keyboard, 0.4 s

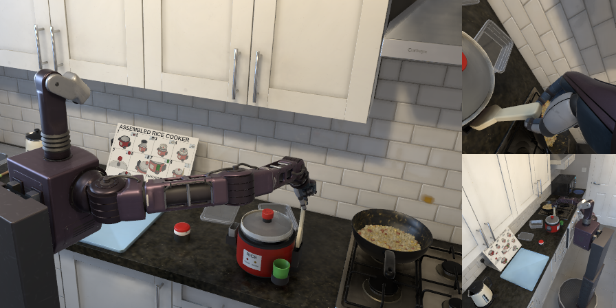R 283 722 1281, 30 95 -7, 31 -3 95, 10, tips 13 23 105, 13 54 106, 6 38 52, -9 36 47, -19 35 42. Base. Camera 991, 2 40 92, 100 -5 0

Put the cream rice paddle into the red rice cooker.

> f18 x10
